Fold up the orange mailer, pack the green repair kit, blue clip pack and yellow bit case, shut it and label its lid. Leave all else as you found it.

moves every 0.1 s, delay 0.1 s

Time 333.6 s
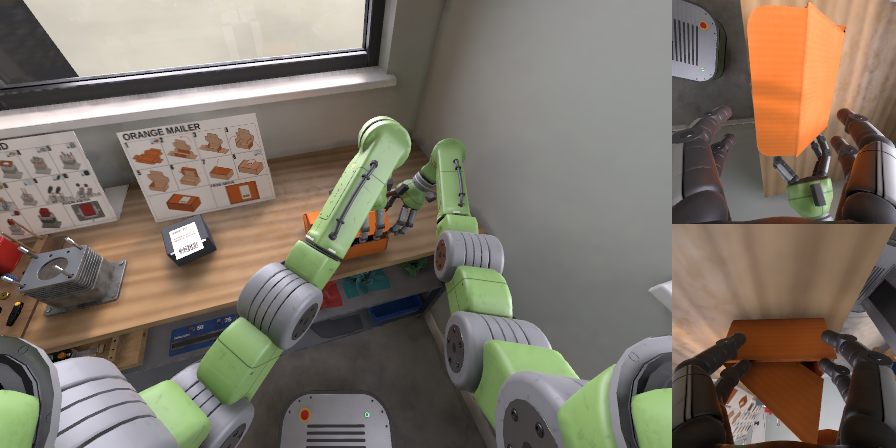C553 R541659379451586487525500403084t518450647i518550647m482551647r482450647e561603311 L518628356495598517476482595118t519567647i518433646m482433646r482567647e481594285 E500552

Rm500494501 L500514500495500499500
L499511500496500499500
Rm500494501 L499508500
L499504500
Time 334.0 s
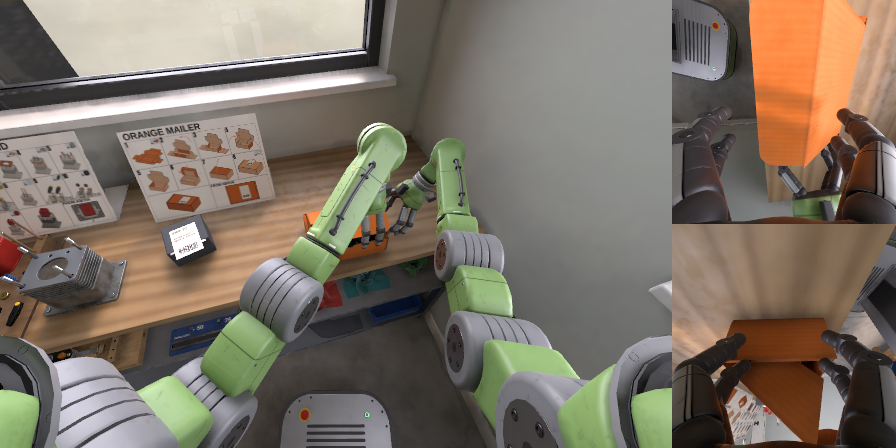C553 R541659379451586487525500403084t518450647i518550647m482551647r482450647e561603311 L519634356496599511475488596118t519567647i518433646m482433646r482567647e481594287 E500552

hold
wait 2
Rm500493501
L498500501
hold
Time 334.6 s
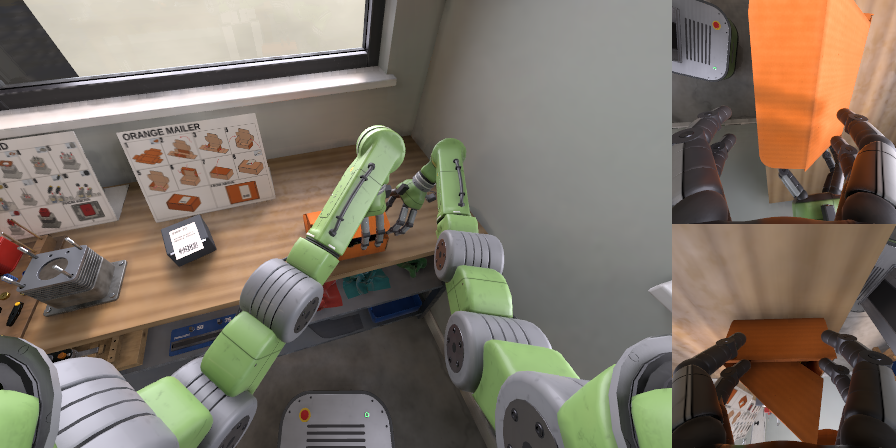C553 R541659379451586487525500403084t518450647i518550647m482550647r482450647e561603311 L519635356497599511475488596118t519567647i518433646m482433646r482567647e481595287 E500552

hold
hold
L498506503498500499500
Rr500501500 L498513507497500499500
Rr500501500 L497515508497500499500
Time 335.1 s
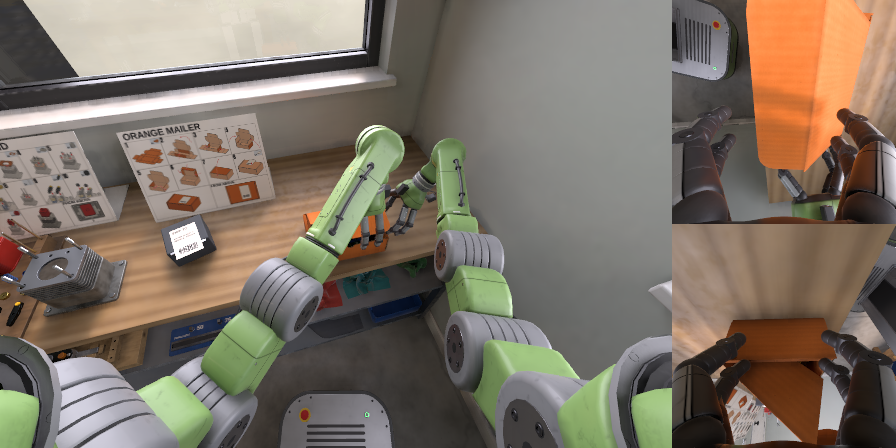C552 R541659379451586487525500403084t518450647i518550647m482550647r482450647e561603311 L519635357497599510475489596118t519567647i518433646m482433646r482567647e481595288 E500552

L497514507498500499500
Rm500493501 L497513505
L498513505
L497513506
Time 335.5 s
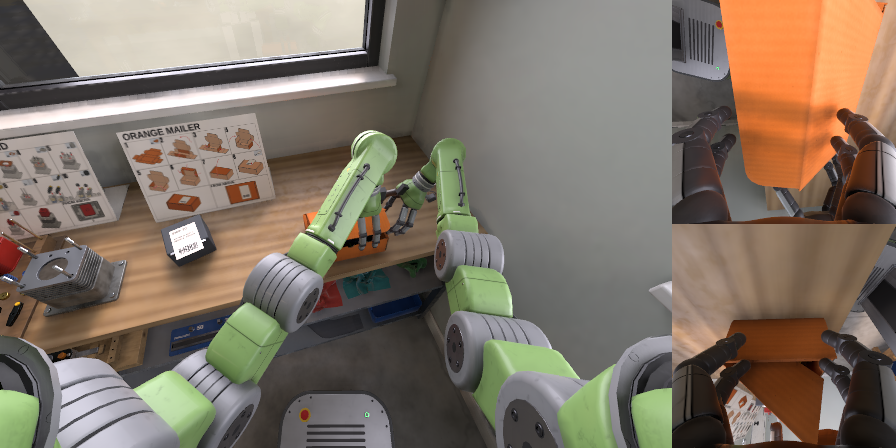C553 R541659379451586487525500403084t518450647i518550647m482551647r482450647e561603311 L518642360498600507475493597118t519567647i518433646m482433646r482567647e481596290 E500552

L497512507502500500500
Rm500493501r500501500 L497511508502500501500
L497511508503500501500
L496509509504500501500i500500501
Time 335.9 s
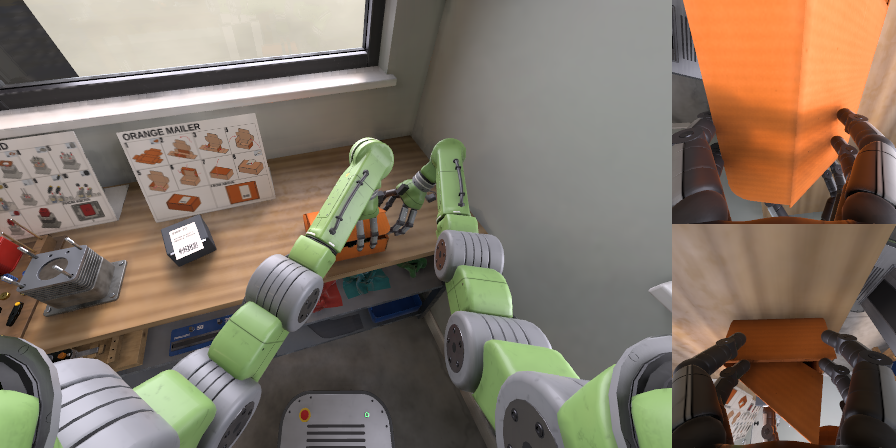C553 R541659379451586487525500403084t518450647i518550647m482550646r482450646e561603311 L517647363497600508475491597119t519567647i518433646m482432646r482567647e481599292 E500552

Rm500493501 L496508510504500501500i500501501m500502501r500499500
L496507511
L496505511502500500500t500498500i500503501r500498500
Rr500502501 L496505509500500500500m500503501
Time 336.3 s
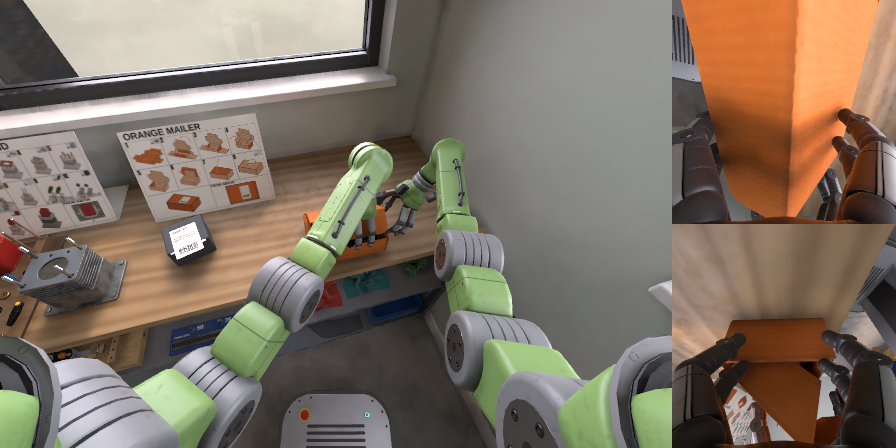C552 R541659379451586487525500403084t518450647i518550647m482550646r482449646e561603311 L516650367496599514476486596121t519568646i518431646m482431646r482568646e481602293 E500552

R497507498501500499500r500502501 L497504507i500504501m500503501
L497503506499500499500m500504501
Rr500502501 L498502505i500504502r500499501
L498502504
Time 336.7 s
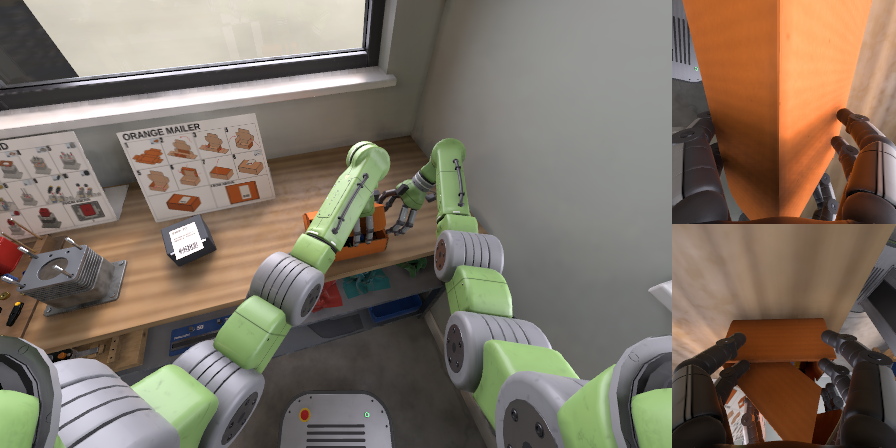C552 R541659379451586487525500403084t518450647i518550647m482550646r482449646e561603311 L515651370496599514476486596118t519567646i518432646m482432646r482567646e481601295 E500552

Rr500503501 L498502502
Lm500502501
L499501500
hold
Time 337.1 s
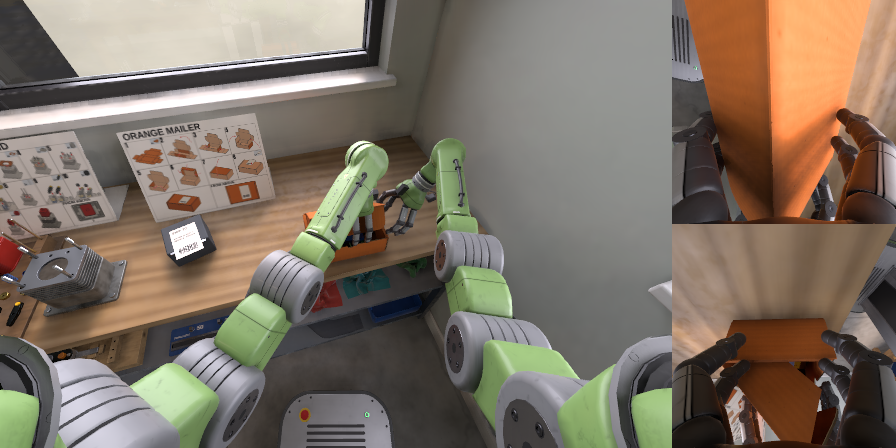C553 R541659379451586487525500403084t518450647i518550647m482550646r482450647e561603311 L515652371496599514476486596117t519567646i518433647m482434647r482567647e481601295 E500552

Rm500493502
Lt499500501m500501501r500499500
L498501501i500503500
L498501502501500500500
L498501502i500502500
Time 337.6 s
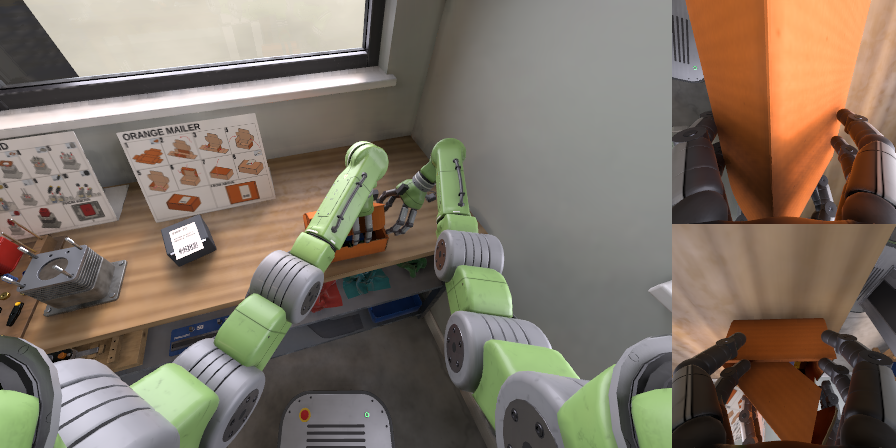C553 R541659379451586487525500403084t518450647i518550647m482550647r482450647e561603311 L515652371496599514476486596117t518567647i518434647m482433647r482567647e481601295 E500552

Rm500493501r500503500 L498502502499500500500t501497500i500501500m500499500r500497500
L499503501498500500500t501496500i500499500r500495500
Rr500503500 L499504499497500499500t501500500i500501500r500499500
L499505497496500499500t500488502i500522503m500523504r500481503
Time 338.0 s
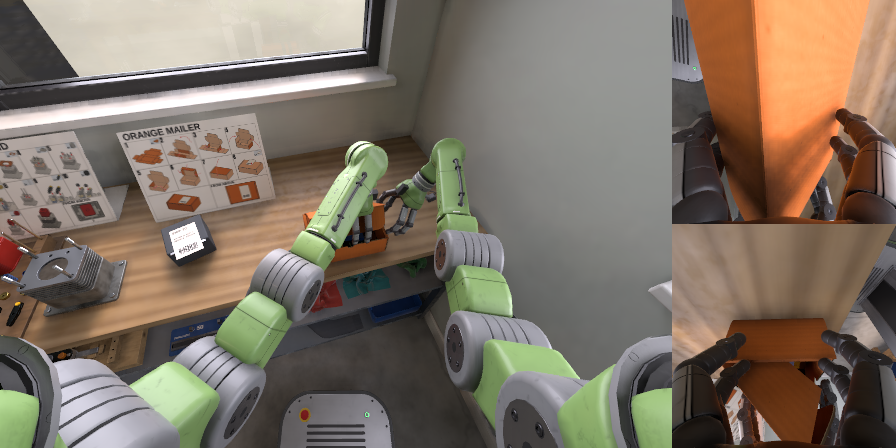C553 R541659379451586487525500403084t518450647i518550647m482550647r482450647e561603311 L515653372497599513476487596117t518566647i518433646m482431647r482566646e481601296 E500552

L499506497495500499500t500493502i500514503m500514503r500489503
L499508497494500499500i500506502m500507502
L500511496492500498500i500497500m500497500r500491503
L500512496492500498500
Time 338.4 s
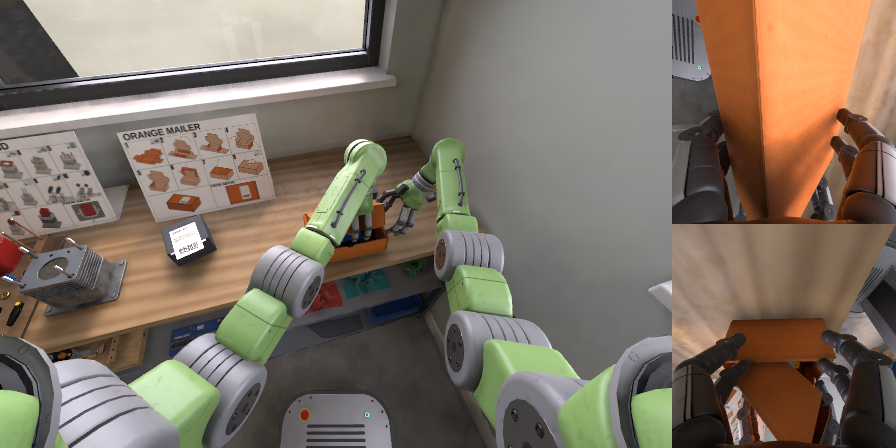C552 R542659379451586487525500403084t518450647i518550647m482549647r482449646e561603311 L515652372498599510475490596109t519566647i518441648m482440649r482566646e481600298 E500552

Rm500494501r500504500 L499513497493500499500
hold
Rm500495501 Lt500494501i500506501m500505501
hold
L499511497493500499500
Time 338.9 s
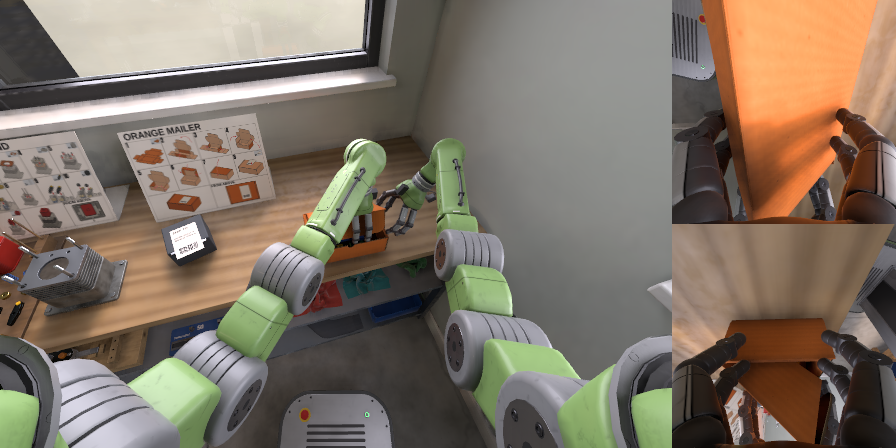C552 R542659379451586487525500403084t518450647i518550647m482549647r482450646e561603312 L515653372498600509475491596111t519566647i518439648m482437649r482565647e481599299 E500552

Rm500496501
Rr500504501
L498511497i500503500m500503500r500490502
L496511497
Rm500496501 L494511496
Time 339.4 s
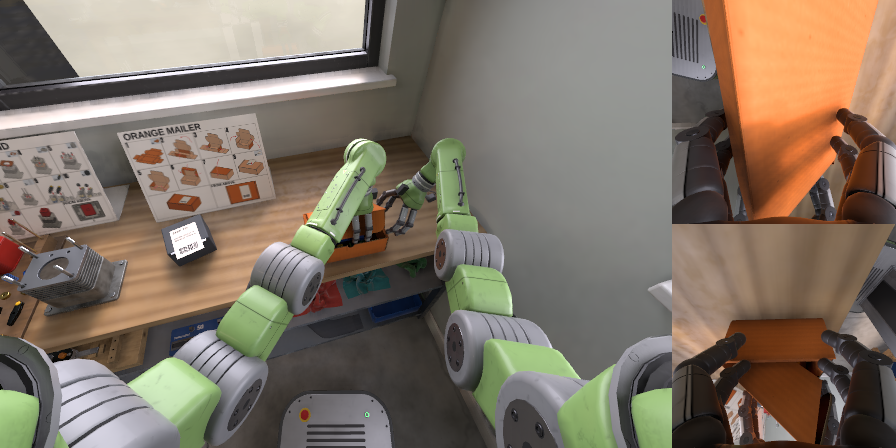C552 R542659379451586487525500403084t518450647i518550647m482549647r482450646e561603312 L515653372498600509475491596110t519566646i518440648m482439649r482566646e481599299 E500552

L490511495
Rm500496501 L487511495
Rr500502501 L484511495i500505501m500503501
L483510494
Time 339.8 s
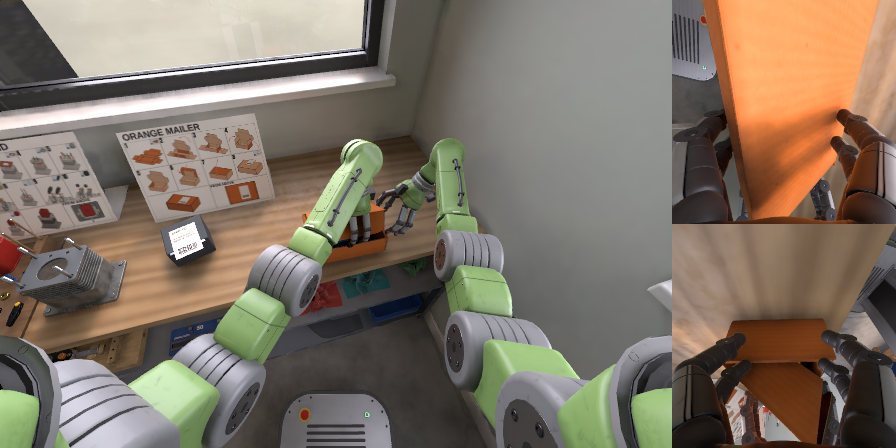C552 R541659379451586487525500403084t518450647i518550647m482550646r482451647e560603311 L513653371499600508475492597111t518566646i518440647m482439648r482566646e479600297 E500552

Rm500498501r500501500 L484509494
L485509494
Rm500503500r500498500 L487509494
Rm500503499r500497500 L488509494
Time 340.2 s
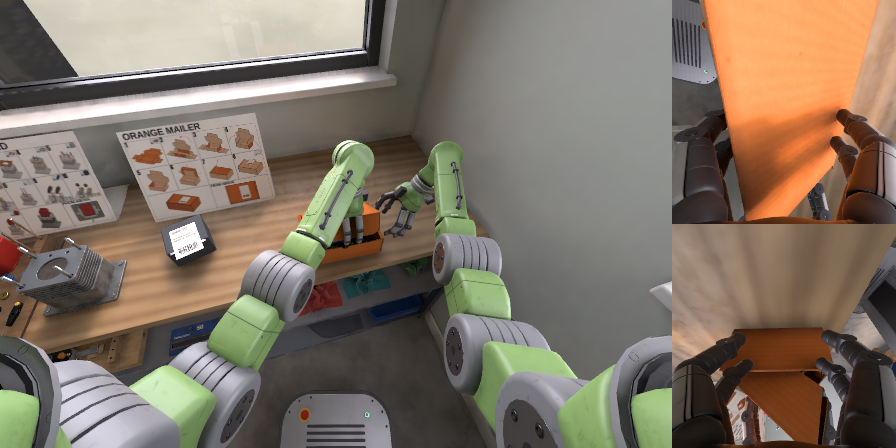C553 R541661378451586487525500403084t518450647i518550647m482547648r482453647e561605309 L509653369499600508476492597110t518566646i518440648m482439649r482565646e477601295 E500552

L488509494
L490509495
L492509495
hold
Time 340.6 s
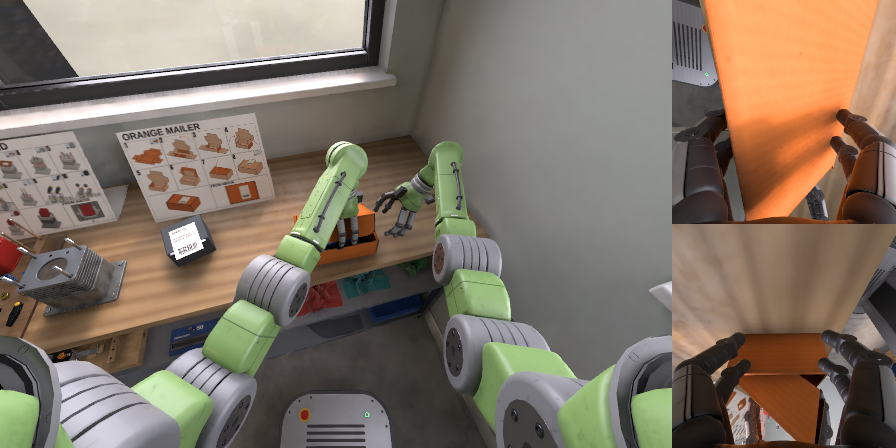C553 R541661378451587488525500403084t518450647i518550647m482550647r482450647e560605309 L505653368499600508476492597110t518566646i518440648m482439649r482565646e475602294 E500552

hold
hold
R496506498
R492513497
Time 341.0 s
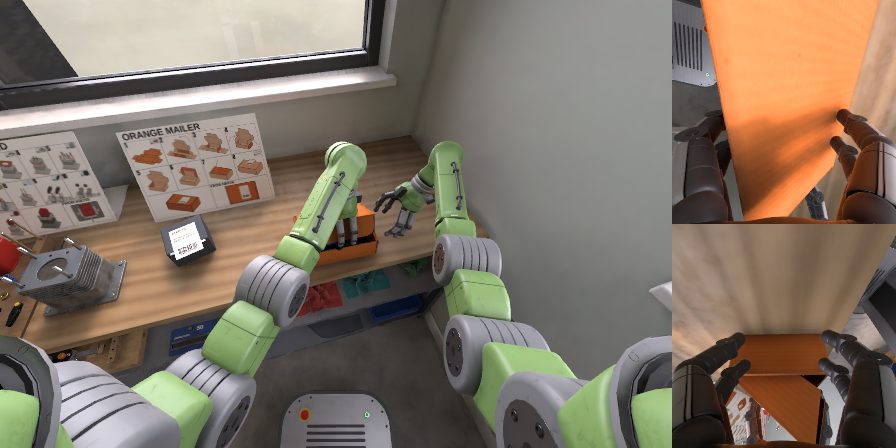C553 R541661378452587488525500403084t518450647i518550647m482550647r482450647e560605309 L505653368499600507475493597110t518566646i518441648m482439649r482566646e475602293 E500552

R488517497
R487516497 L497508497
R489513497 L499508497
R491509497 L502508497
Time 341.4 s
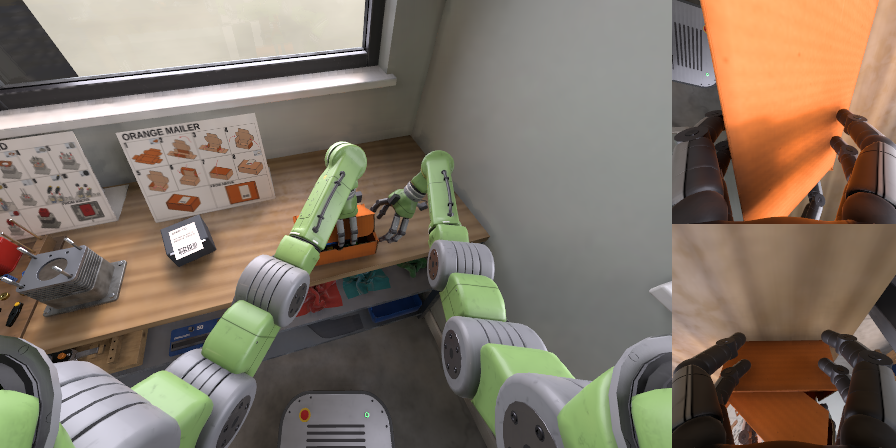C553 R536669377452587487525500403084t518450647i518550647m482550647r482450647e558609308 L505653368498600507475493597109t518566646i518441648m482439649r482565646e475602294 E500552

R495505498 L506508498
L510508498
L513508499
L514508499495501498500
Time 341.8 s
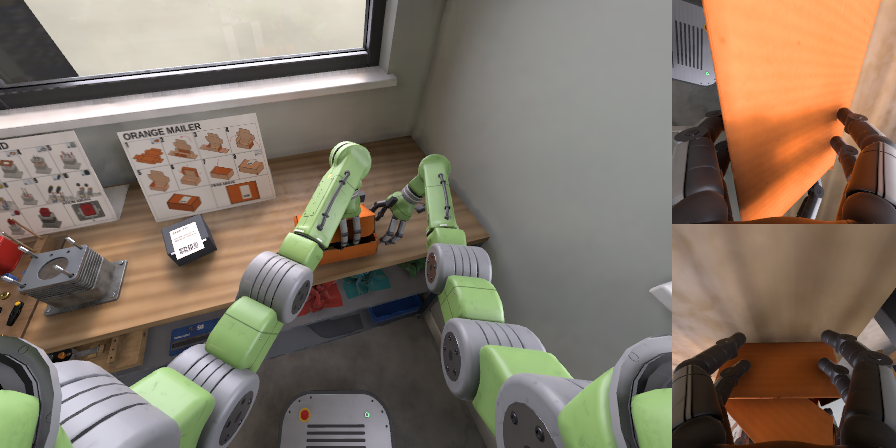C553 R536670377452587488524500403084t518450647i518550647m482550647r482450647e559610308 L508654369498600507474493596110t520567646i518441648m482439649r482566646e477602295 E500552

L514507499
L514506498
Rr500499500 L514506498495502499500
L512504499t499491501i500507500m500506500r500488502
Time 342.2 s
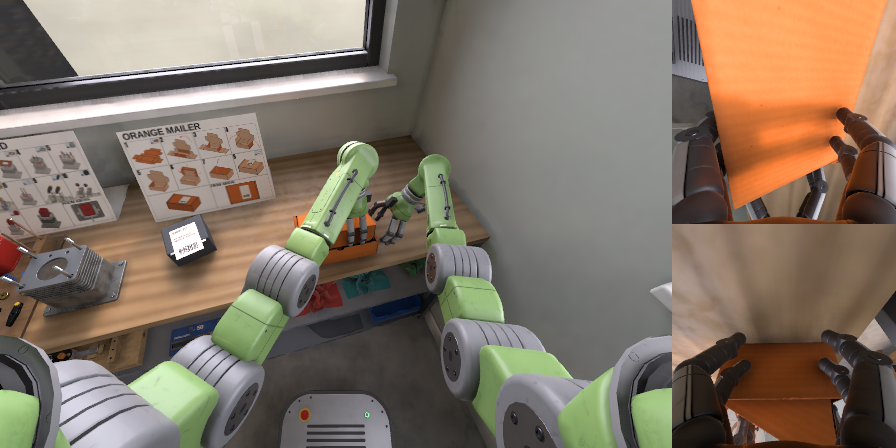C553 R536670377451587488524500403084t518450647i518550647m482550647r482450647e558610307 L513655370498600504474495596109t519565647i518441648m482439649r482565646e480599297 E500552

L511504499496501498500t499490501i500509500m500508500r500486502
L509504498t499490501i500511501m500509500r500485502
L507504497t499488502i500512501m500510501r500483502
Lt499487502i500513501m500512501r500481502
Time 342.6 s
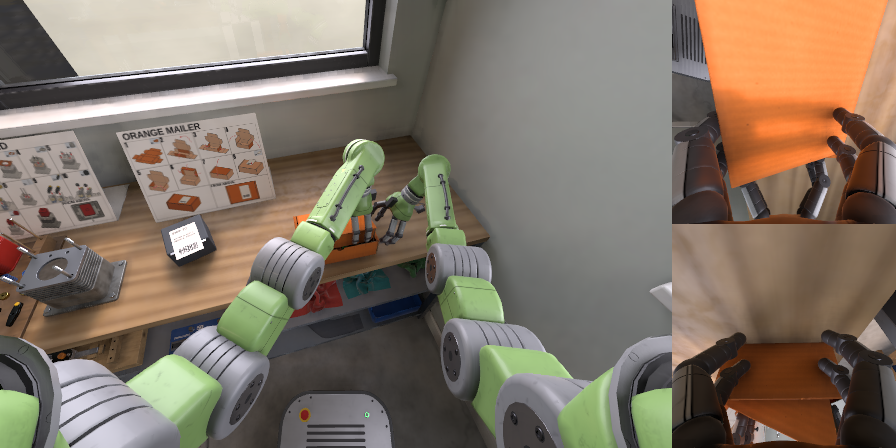C553 R536670377452587488525500403084t518450647i518550647m482550646r482450647e558610307 L515655370498600503474496596101t519562647i518445648m482444648r482562646e482597299 E500552

Lt499486501i500514500m500513500r500479501
Lt499485501i500514500m500513500r500478502
Lt499485501i500514500m500513500r500477501
Lt499485501i500514500m500512500r500477501
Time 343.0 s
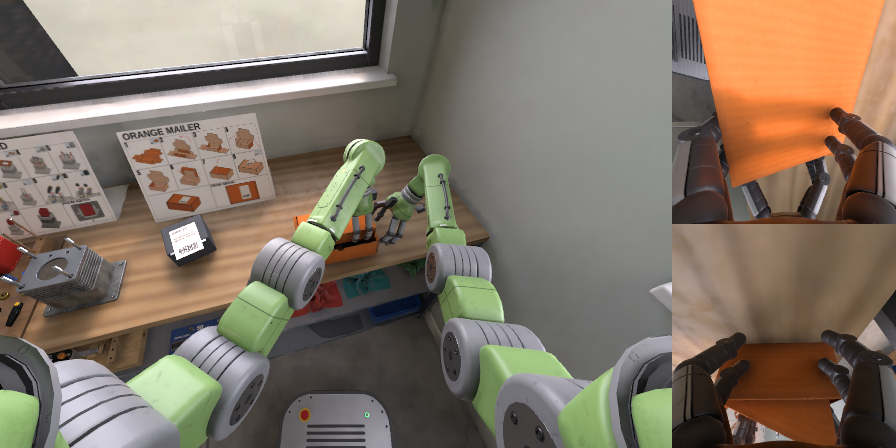C553 R536670377452587488525500403084t518450647i518550647m482549646r482450647e558610308 L516654370499600504474496597091t519558647i518451648m482451648r482559647e482598299 E500552

Lt499485501i500515500m500513500r500476501
Rr500501500 Lt499487501i500511500m500509500r500478501
Rm500501501 Lt500491501i500504501m500502501r500484502
Lt500494501i500501501m500499501r500487502
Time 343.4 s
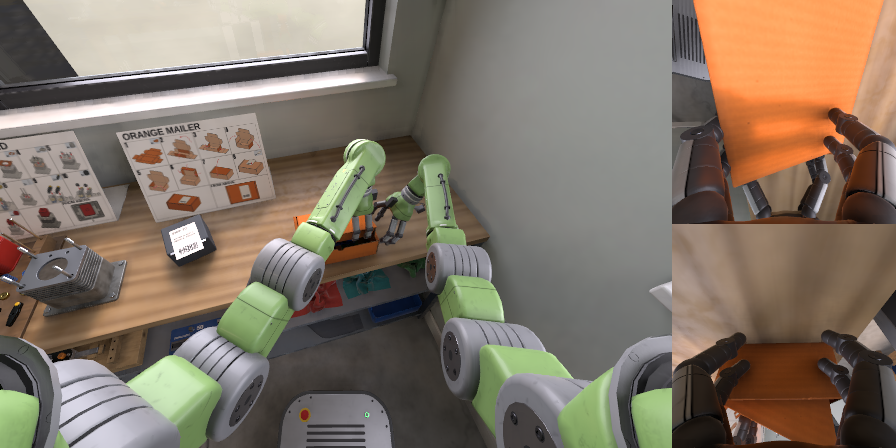C553 R536670377452587488525500403084t518450647i518550647m482549646r482449646e558610308 L516654370499600505475495597087t519557647i518454648m482454648r482558646e482598299 E500552

L501507496t500496501i500499501m500497501r500490502
Rm500502500 L500507495t499504501i500491500m500490500r500500502
L499507494t499509501i500483499m500483499r500509501
Lt499508500i500483498m500484498r500511500
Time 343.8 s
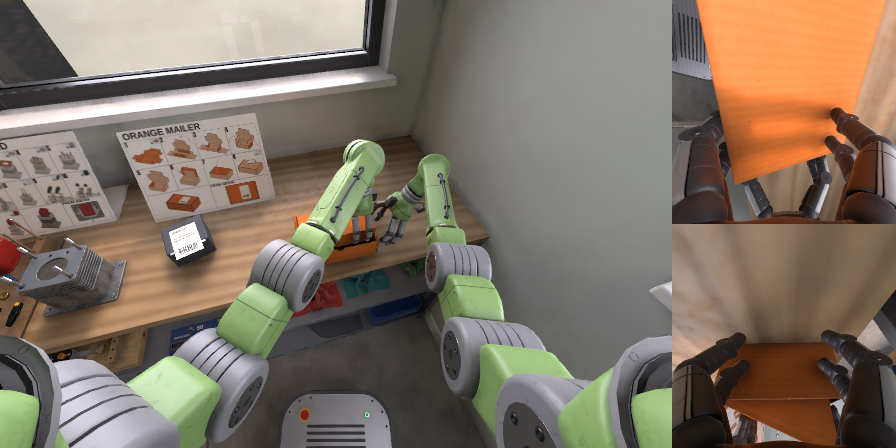C553 R536670377452587487525500403084t518450647i518550647m482549647r482450646e558609308 L516654370499600504474496597101t519561647i518444648m482443649r482560647e482598298 E500552

L499506496t500510499i500487498m500488498r500510499
L499504497t500507498i500494499m500495499r500507499
Rr500501500 L499506496500500500500t500507498i500499500
L499509497501500500500i500501500r500503499
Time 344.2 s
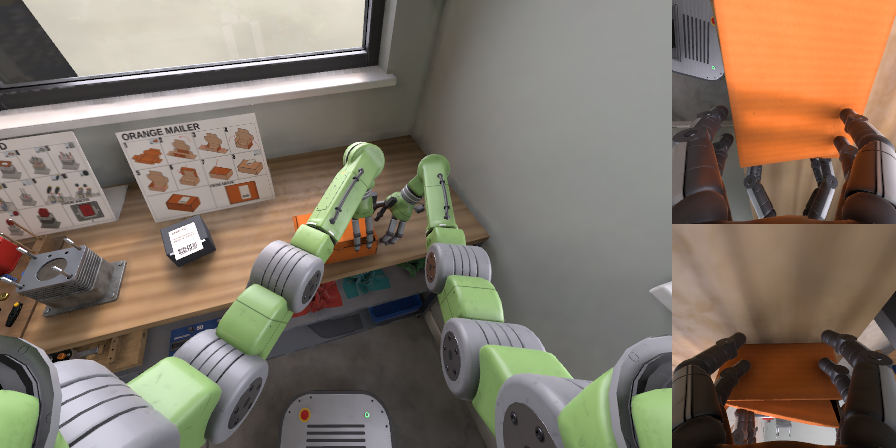C553 R535670377452587488525500403084t518450647i518550647m482550647r482450646e558610308 L516656368499600503475497597126t518571646i518429647m482429647r482572647e481598298 E500552

L498510497501501500500t500502499
L498510498m500501500r500500499
L498510498499500500500r500499500
L499509499t500499501r500498501
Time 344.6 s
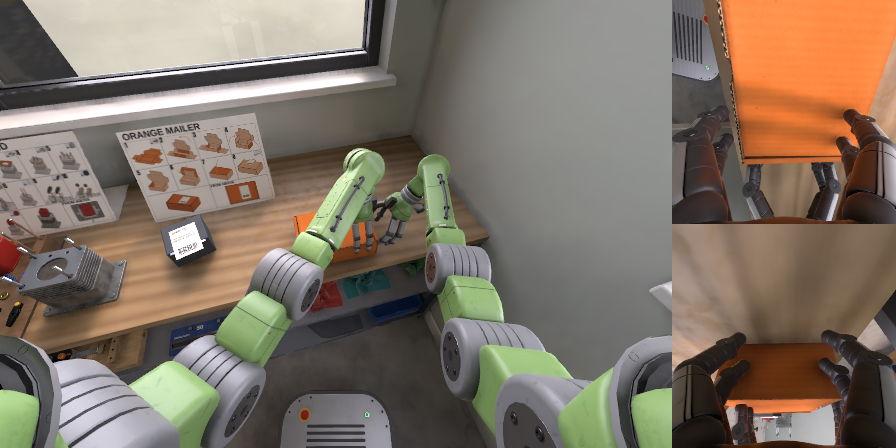C553 R535670377452587488525500403084t518450647i518550647m482550647r482450646e558610308 L516658369499600506475494597126t518574645i518430647m482430647r482573645e481601296 E500552

Lt500498501
Rm500500499r500502501 L498508498t500497501r500497502
Lt500496501r500496502
hold
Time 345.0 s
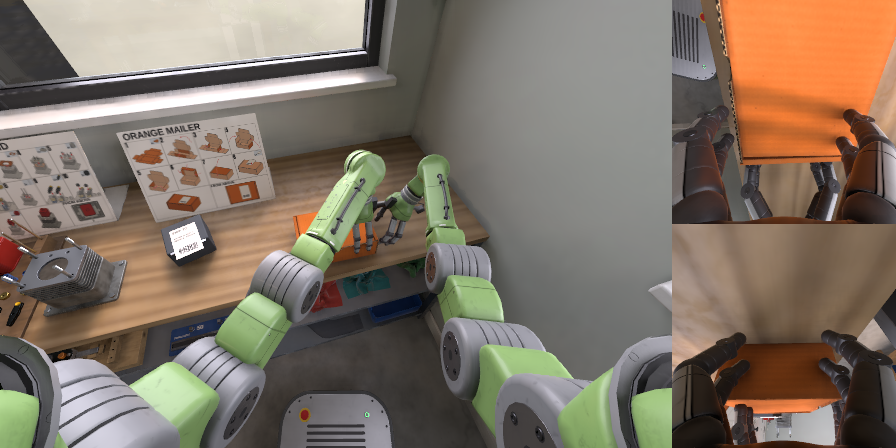C553 R535670377452587488525500403084t518450647i518550647m482550646r482450647e558610308 L516659369499600508475492596126t519573645i518430647m482431647r482573646e481602296 E500552

Lt500496502r500496502
R505493501m500500501r500502500 L498497498496500500500t500495502r500495502
R517483504 L498481497
R520471504r500501500 L499466498t500496501r500495501
R511462500r500499500 L500457498t499500500r500500499
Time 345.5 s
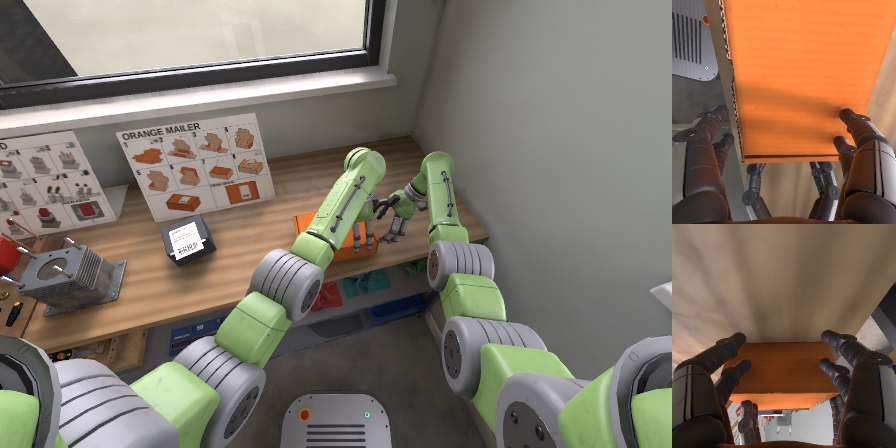C553 R539667378452587488525500403084t518450647i518550647m482551647r482451647e560608308 L516656368498600506475493597123t519569647i518430647m482430647r482569647e481600295 E500552

R504457498 L500467497t500502500r500502499e502485507
R501455498e502479506 L499484497t500502499e502495505
R500467498e501490505 Le501497503
R499485499
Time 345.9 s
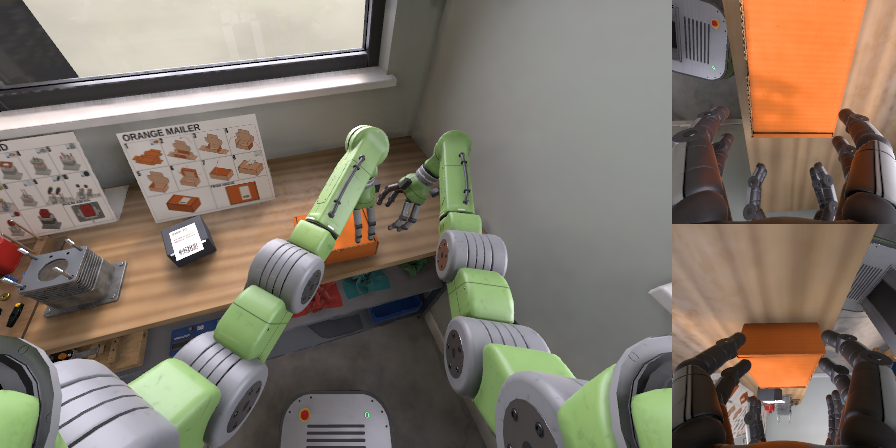C553 R542651378452587488525501403084t518450647i518550647m482550647r482451647e561601309 L516644368499600505475494597124t518570647i518430647m482430647r482569647e482595297 E500552

hold
hold
L499499498
Re501492503
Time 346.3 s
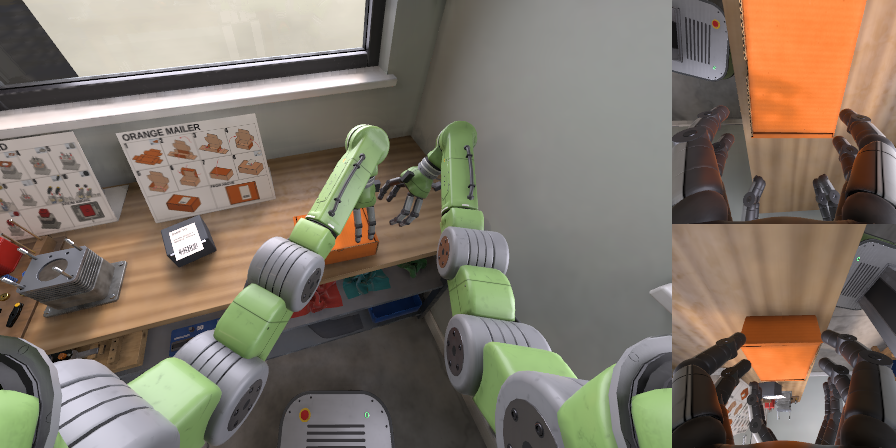C553 R542647378452587488525500403084t518450647i518550647m482550647r482451647e561600309 L516644368499600505475495597124t518570646i518430647m482430647r482570647e482594296 E500552

hold
L499498496
hold
L499499498
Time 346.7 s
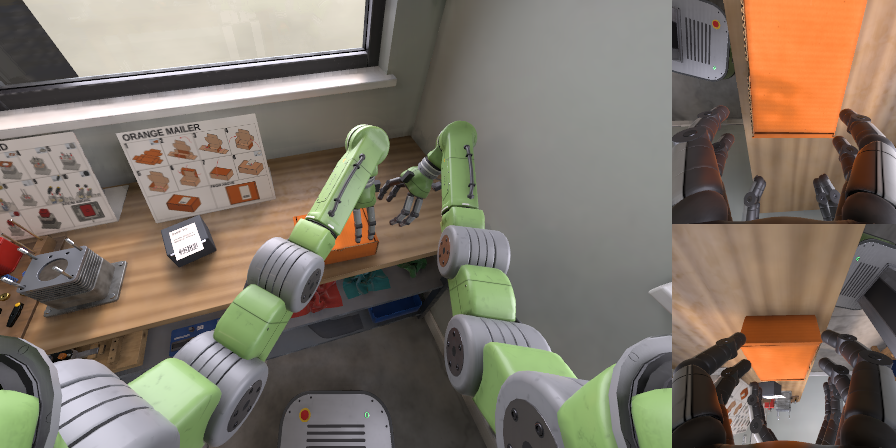C553 R542647378452587488525500403084t518450647i518550647m482550647r482451647e561599309 L516644367499600505475495597124t518570646i518430647m482430647r482570647e482595296 E500552

hold
hold
B501502502
B503512512
B507526526
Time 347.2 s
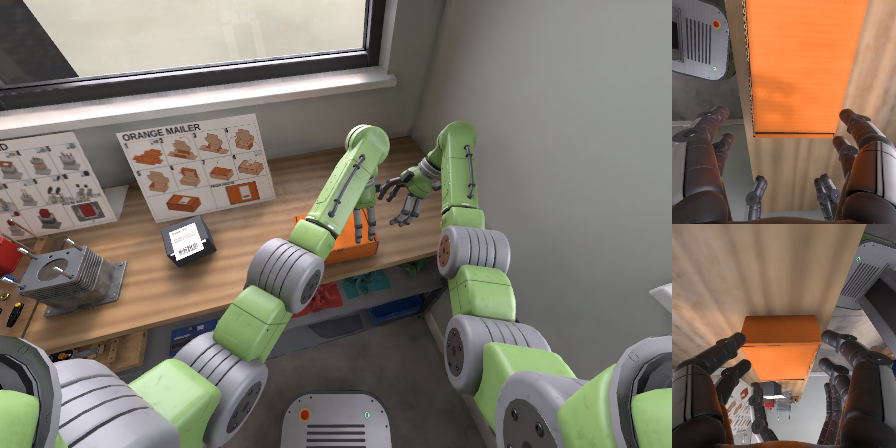C553 R542647378451587488525500403084t518450647i518550647m482550647r482451647e561599309 L516643367498600505475495597124t518570646i518430647m482430647r482570647e481595296 E500552

B510540540
B512550549
B513556554
B513554553
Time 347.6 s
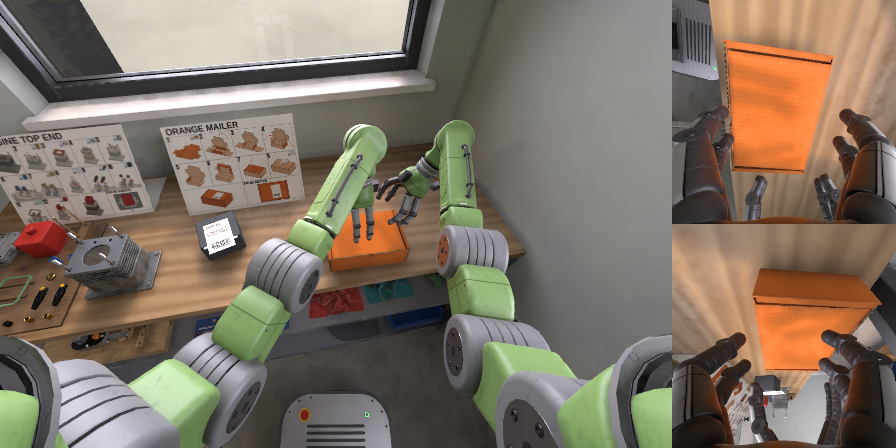C553 R541647378451587487525500403084t518450647i518550647m482550647r482451647e554599311 L514644367498600505475495597124t518570646i518430647m482430647r482570647e475595296 E500552

B511547546
B508535535
B505520520
hold
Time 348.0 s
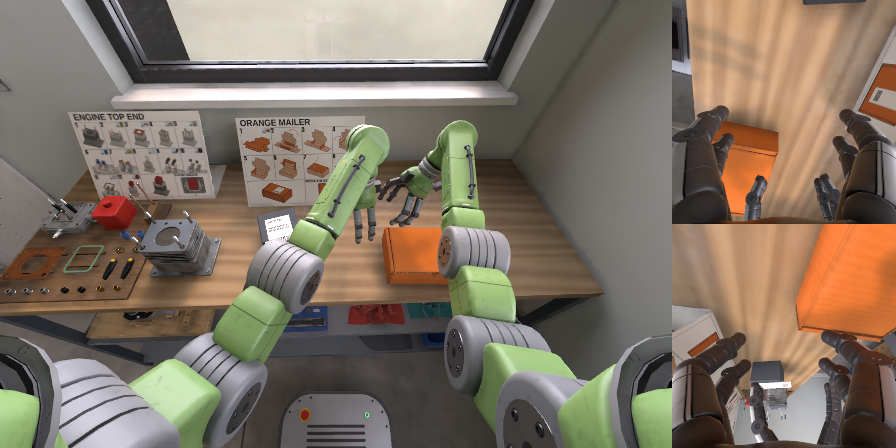C553 R544647377453587487525500403084t518450647i518550647m482550647r482451647e565599308 L517643366500600505475496597124t518570646i518430647m482430647r482570647e485594294 E500552

hold
hold
hold
hold
